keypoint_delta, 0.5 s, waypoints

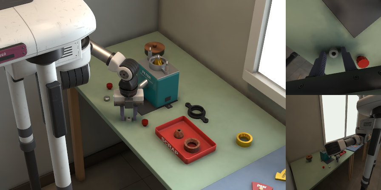R -37 1197 1422, 0 100 0, 100 0 5, 36. Base. Camera 1212, 1 61 79, 100 -2 0

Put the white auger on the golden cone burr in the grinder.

R501500499535500502464500499 B500500500
